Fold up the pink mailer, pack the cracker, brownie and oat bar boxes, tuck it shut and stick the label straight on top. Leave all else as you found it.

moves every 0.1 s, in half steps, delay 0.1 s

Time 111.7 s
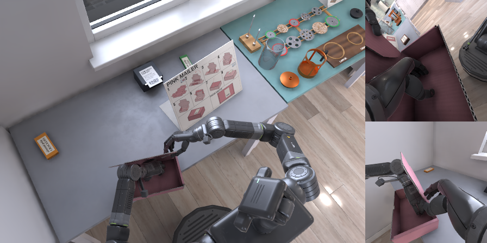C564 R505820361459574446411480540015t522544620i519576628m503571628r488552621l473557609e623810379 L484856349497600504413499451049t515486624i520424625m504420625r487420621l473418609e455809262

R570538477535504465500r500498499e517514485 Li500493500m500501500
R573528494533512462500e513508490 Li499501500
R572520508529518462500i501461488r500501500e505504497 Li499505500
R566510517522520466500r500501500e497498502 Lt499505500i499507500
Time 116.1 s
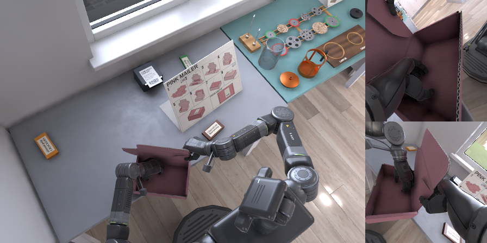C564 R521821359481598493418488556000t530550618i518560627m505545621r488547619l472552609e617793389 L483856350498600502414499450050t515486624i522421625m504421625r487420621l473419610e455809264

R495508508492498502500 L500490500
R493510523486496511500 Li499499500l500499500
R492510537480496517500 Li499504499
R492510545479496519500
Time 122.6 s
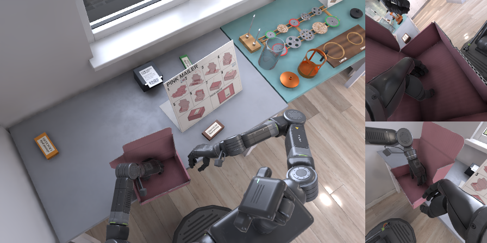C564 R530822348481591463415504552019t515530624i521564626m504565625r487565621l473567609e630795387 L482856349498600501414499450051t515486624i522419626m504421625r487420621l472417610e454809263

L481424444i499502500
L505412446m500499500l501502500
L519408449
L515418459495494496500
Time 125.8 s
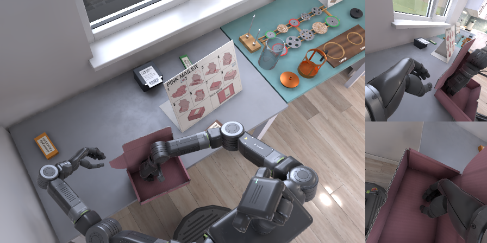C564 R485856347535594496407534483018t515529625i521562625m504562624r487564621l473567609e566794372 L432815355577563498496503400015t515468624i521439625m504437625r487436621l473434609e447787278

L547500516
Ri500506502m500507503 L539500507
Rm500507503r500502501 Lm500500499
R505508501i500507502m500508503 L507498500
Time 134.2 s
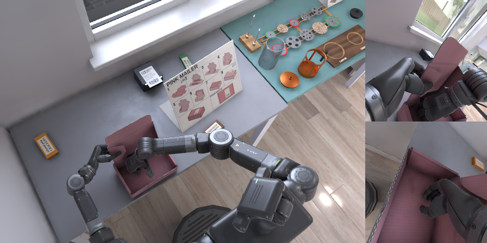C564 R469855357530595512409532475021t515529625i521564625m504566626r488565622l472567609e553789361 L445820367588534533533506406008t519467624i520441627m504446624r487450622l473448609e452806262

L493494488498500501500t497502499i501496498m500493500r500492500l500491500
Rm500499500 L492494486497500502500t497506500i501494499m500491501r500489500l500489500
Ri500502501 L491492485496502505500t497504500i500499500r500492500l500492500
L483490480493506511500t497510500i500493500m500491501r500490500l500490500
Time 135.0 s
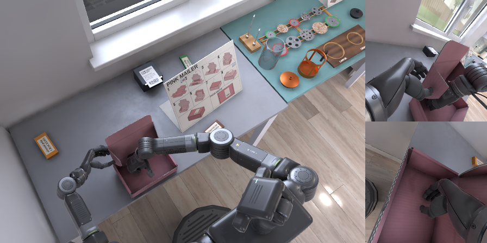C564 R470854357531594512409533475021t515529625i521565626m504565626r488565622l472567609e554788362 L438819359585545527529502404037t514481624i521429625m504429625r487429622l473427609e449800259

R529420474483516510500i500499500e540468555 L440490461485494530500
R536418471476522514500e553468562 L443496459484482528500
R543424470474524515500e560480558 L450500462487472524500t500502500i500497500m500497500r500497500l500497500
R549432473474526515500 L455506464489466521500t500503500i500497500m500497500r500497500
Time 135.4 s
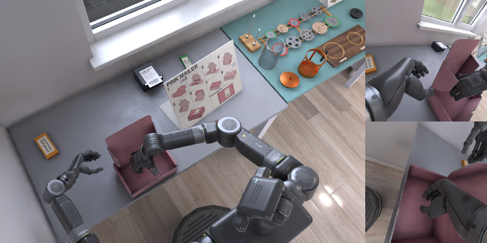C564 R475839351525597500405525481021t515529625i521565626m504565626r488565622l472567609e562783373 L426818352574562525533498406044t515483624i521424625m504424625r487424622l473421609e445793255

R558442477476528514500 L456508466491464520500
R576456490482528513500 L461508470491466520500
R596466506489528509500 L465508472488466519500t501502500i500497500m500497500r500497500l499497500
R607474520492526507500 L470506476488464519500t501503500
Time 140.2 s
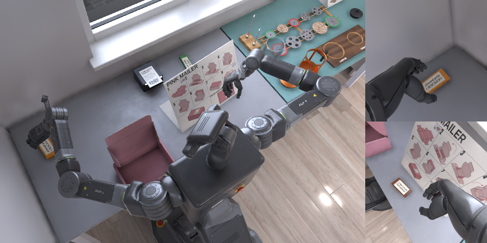C564 R575816434520589459417538541030t514524624i521569625m504569625r488570622l472572609e653758404 L359835390492598515588500547081t515501624i521405625m504405625r487405622l472404607e416790320

hold
R498500501
hold
hold
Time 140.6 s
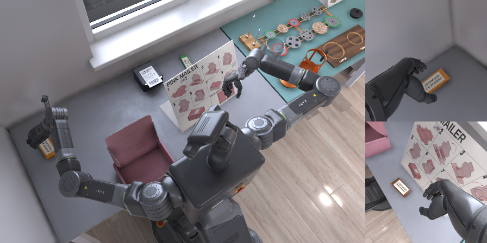C564 R575816434520589459417538541030t514524624i521569625m504569625r488570622l472572609e652759404 L359836390492598515588500547081t515501624i521405625m504405625r487405622l472404607e416790321

L489514493500494500500
L479534489497488499500
L477548488496484498500
L481548491496482498500
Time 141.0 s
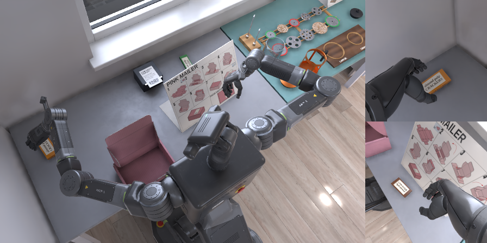C564 R576816434520589459417538542030t514524624i521569625m504569625r488570622l472572609e652759404 L357839389491599514586500551081t515501624i521405625m504405625r487405622l472404607e417791323

L488548495499482498500
L496550498499484498500
L499546498
L499540498498496501500
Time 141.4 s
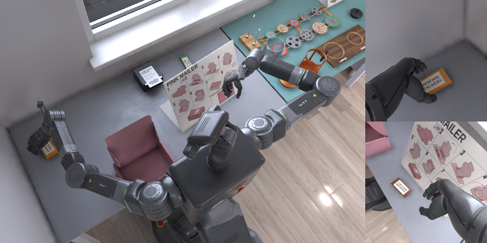C564 R575816434520589459417538542030t514524624i521569625m504569625r488570622l472572609e652759404 L354849388492599512580499561081t515501624i521405625m504405625r487405622l472404607e421793331

L499528498
L502518499
hold
hold
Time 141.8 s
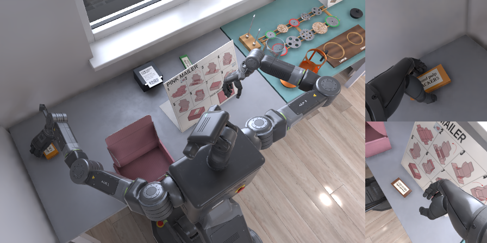C564 R575816434520589459417538542030t514524624i521569625m504569625r488570622l472572609e652759404 L354856388491599511578500562081t515501624i521405625m504405625r487405622l472404607e423794334

L499498498
Lt500492500i500506500m500506500r500506500l500505502
Lt500487500i500512500m500511500r500511500l500510502
L500498500t500486500i500513500m500512500r500512500l500511502
Lt500487500i500512500m500512500r500512500l500511500
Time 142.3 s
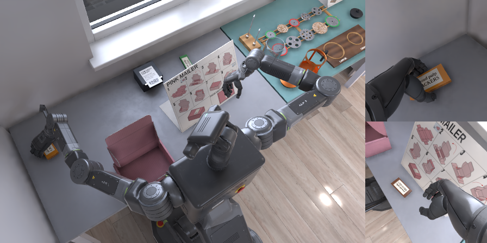C564 R575816434520589459417538542030t514524624i521569625m504569625r488570622l472572609e652759404 L354856388491599511578500562069t515495624i521411625m504410625r487410622l473410609e423795334

Lt500489500i500512500m500512500r500512500l500507499
Lt500501500i500501500m500501500r500505500
Lt500485498i499505499m500500499r501501500
Lt501468494i499511498m500503498r501502499
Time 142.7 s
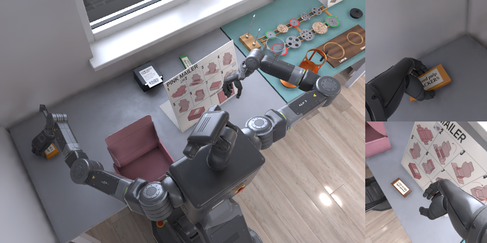C564 R575816434520589459417538542030t514524624i521569625m504569625r488570622l472572609e652759404 L354856388491599511578500562054t516490624i521421626m504421626r487422622l473421609e423794334

Lt502459489i499518497m500508498r501504499
Lt502463490i500520497m500510498
L501488497t502462489i500524496m500513498l500503500
L501470497
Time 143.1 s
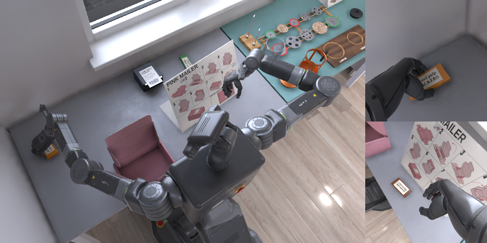C564 R575816434520589459417538541030t514524624i521569625m504569625r488570622l472572609e652759404 L354856388491599511578500562051t516485624i521419625m504419625r487419622l473421609e423794334

L499448498
L499428498
L503420494
L508418486e475474466
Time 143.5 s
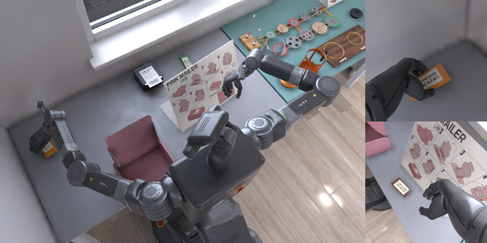C564 R575816434520589459417538541030t514524624i521569625m504569625r488570622l472572609e652759404 L354847388491599511578500562051t516486624i521420625m504420625r488420622l473423609e421792331

L510436485e480478470
L506466490
Lt501461489i500522496
hold
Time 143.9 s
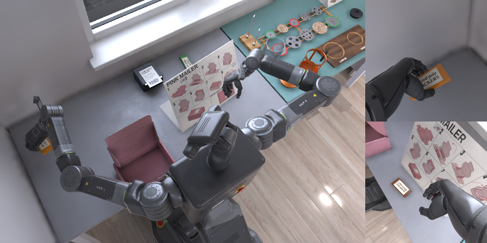C564 R575816434520589459417538542030t514524624i521569625m504569625r488570622l472572609e652759404 L356835386491599511579500562051t516486624i521420625m504420625r488420622l473423609e417788326

hold
B497500500
B488499500
B475498500
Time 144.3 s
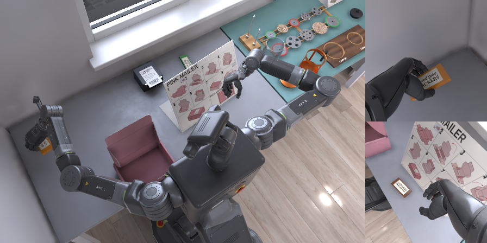C564 R575816434520589458417538541030t514524624i521569625m504569625r488570622l472572609e653759404 L356835386491599511578500562051t516486624i521420625m504420625r488420622l473423609e417788326

B462496500
B453495500
Lt500461488 B445495500
B440495500
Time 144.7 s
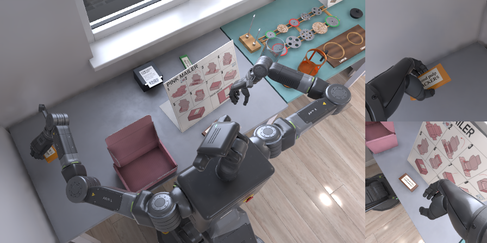C564 R585816422520589459417538541030t514524624i521569625m504569625r488570622l472572609e662758392 L365835374491599511578500562051t516486624i521420625m504420625r488420622l473423609e426788313

B439495500
B441495500
B446495500
B454495500
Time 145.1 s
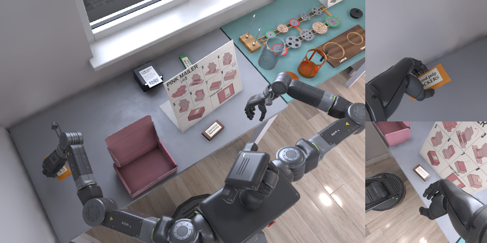C564 R601816402520589459417538542030t514524624i521569625m504569625r488570622l472572609e678759372 L381835354491599511579500562051t515486624i521420625m504420625r488420622l473423609e443788294

B465497500
B477498500
B490499500
hold
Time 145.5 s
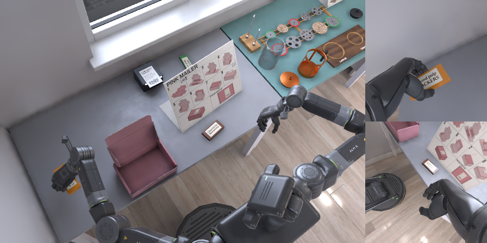C564 R612816389519589459417537542030t514524624i521569625m504569625r488570622l472572609e688759360 L392834341491599511578500562051t515486624i521420625m504420625r488420622l473423609e453788282

hold
hold
hold
hold
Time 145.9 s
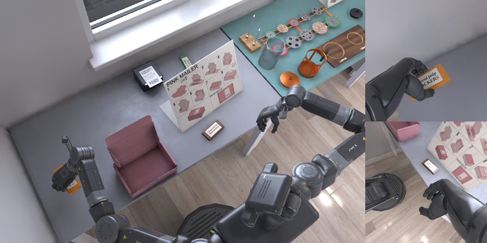C564 R611816390520589458417538541030t514524624i521569625m504569625r488570622l472572609e688759360 L391835342491599511579500562051t515486624i521420625m504420625r488420622l473423609e453788281

hold
hold
hold
L518492475500516500500
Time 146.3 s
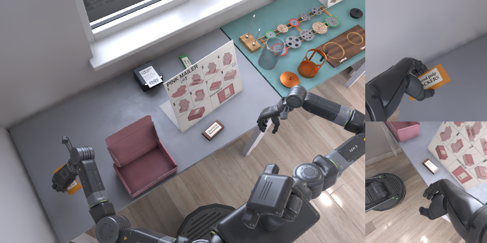C564 R611816389520589459417538542030t514524624i521569625m504569625r488570622l472572609e688759359 L392835341491599511578500562051t515486624i521420625m504420625r488420622l473423609e453788281

L537484453500530500500
L552480439500538500500
L557480443502540499500
L560482448501542497500
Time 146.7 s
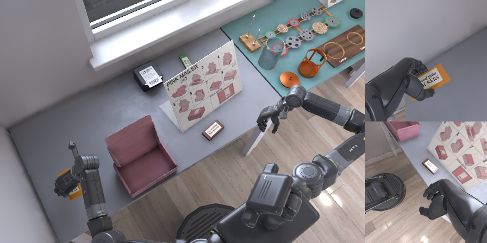C564 R611816389520589459417538541030t514524624i521569625m504569625r488570622l472572609e688759359 L398833334492599512587501548051t515486624i521420625m504420625r488420622l473423609e450790265

L563484453499540498500
L570484457499540498500e496470407
L577486457499540498500e500462409
L583486460499540498500
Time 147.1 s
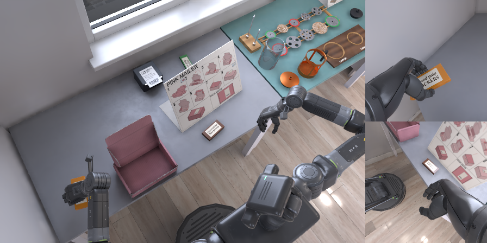C564 R611816389520589459417538542030t514524624i521569625m504569625r488570622l472572609e688759359 L411829324496599514598501522051t515486624i521420625m504420625r488420622l473423609e448787245

L593486464499540498500
L593488473501540497500
R497500502t501497500i500503500m500503500r500503500l500503500 L592490483501540497500
R476508507504504502500 L584494501499542498500
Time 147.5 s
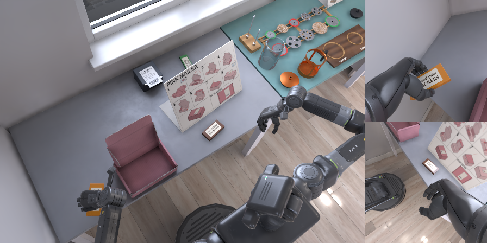C564 R611816389520589459417538542030t514524624i521569625m504569625r488570622l472572609e688758359 L426827318499599514600501498051t515486624i521420625m504420625r488420622l473423609e450779230

R454518516508508505500 L575496516499540498500
R441524521511510507500t500496500i500504500m500503500r500503500l500504500 L567500530499540498500
R437524523511510507500t500497500i500503500l500503500 L566502537501540497500
R439522519511510507500t500495500i500505500m500505500r500505500l500505500 L567502539501540497500
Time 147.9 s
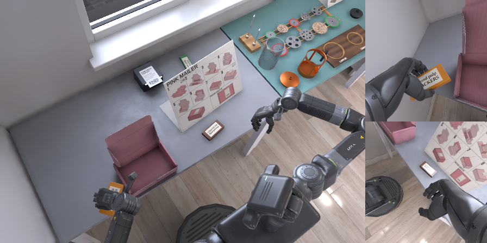C564 R604819392515591462418533547036t515521624i521572625m504573625r488573622l473575609e685761364 L444826319504599513594500467051t515486624i521420625m504420625r488420622l473423609e450778227

R439522519511510507500t500498500i500502500m500502500r500502500l500502500 L568502541500540500500
R439524519513510506500t500495500i500505500m500505500r500505500l500505500 L572502543500540500500
R439524519511510507500t500498500i500502500m500502500r500502500l500502500 L571504546500538500500e495526542
R441524518511510507500t500494500i500506500m500506500r500506500l500506500 L570506556502538499500
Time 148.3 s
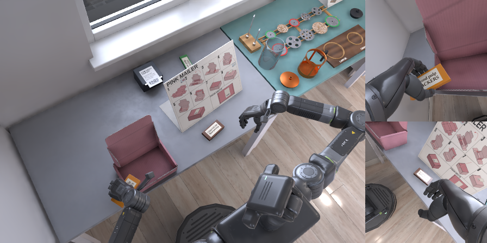C564 R591824396509594468420526555045t515517624i521577625m504577625r488577622l473580609e680766371 L459827328508599511581500442051t515486624i521420625m504420625r488420622l473423609e450783232

R441524518511510507500t500498500i500502500m500502500r500502500l500501500 L566510568502538499500m501512497r499505500l500502500
R439522519512510509500t500493500i500506500m500506500r500506500l501503500 L556516583499538498500
R439522519512510509500t500498500i500502500m500502500r500502500l500501500 L544524590499536498500
R439524519513510506500t500493500i500507500m500506500r500507500l500504500 L530540582500526500500
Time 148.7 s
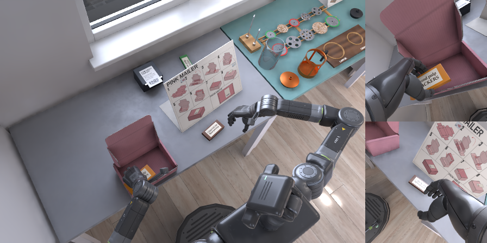C564 R579829400502597475423517562055t515512625i521582625m504582625r488582622l473584609e673771377 L472829341511599508563500422051t515485624i521420625m505419625r487419622l473424609e450790245

R441524518511510507500t500498500i500502500m500502500r500502500 L515556561502516499500
R440522517511510507500t500493500i500506500m500507500r500507500l500504499 L505570539
R440522517511510507500t500498500i500502500m500502500r500502500l500501500 L499574522
R440522517513510506500t500493500i500507500m500507500r500507500l500504499e453528523 L496572509501500502500e513524502
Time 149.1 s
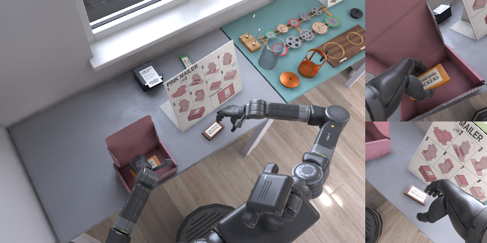C564 R566834404495598483427508568065t515507625i521587625m504587625r487588622l473588609e664777382 L476840355513599507551499414051t515485624i521420625m505419625r487419622l473424609e453798257

R444522515511510507500 L495564503
R464512510508506505500m500504500l500505498 L497548499
Rr500501500 L499532498t501470493i499517497m500509498r500504499
L501514497t500490499i500506500m500503500r500501500
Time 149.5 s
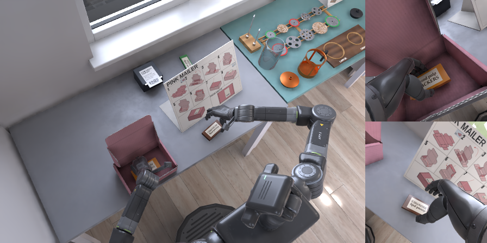C564 R555839408490599490431501572078t515500625i521594625m504594625r487594622l473593608e655783386 L475853357512599507551500414051t515485624i521420625m505419625r487419622l473424609e455803257

L501504497t500501500i500499500m500499500r500499500l500499500
Lt500501500i500499500m500499500r500498500l500498500
Lt500501500i500498500m500498500r500498500l500497500
Lt500501500i500498500m500498500r500498500l500497500
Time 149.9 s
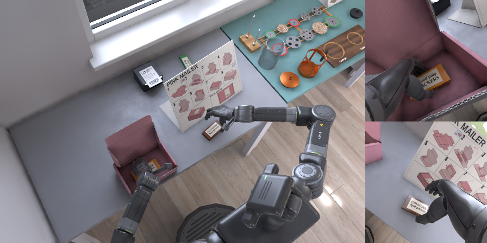C564 R555839408490599490431500573079t515500625i521594625m504594625r487595622l473595607e655783386 L475855357511599507551500414056t515488624i521418626m504418626r487418622l473424609e456804257

Lt500505500i500495500m500495500r500495500l500491500
Lt500511500i500490500m500490500r500490500l499485499
Lt500508500i500492500m500492500r501493500l500486498
Li500497500m500497500r501497499l500495499
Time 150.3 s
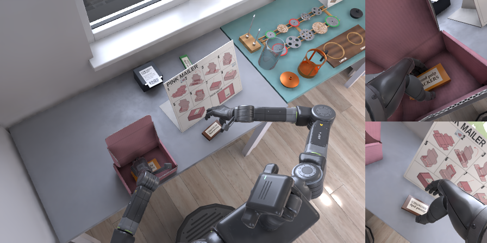C564 R555839408490599490431500573079t515500625i521594625m504594625r487595622l473595607e655783386 L475856357512599507551500414071t515496625i521410626m504410626r486410622l473410609e456804257

Li500501500m500501500l500499500
Lt500499500i500502500l499500500
hold
hold
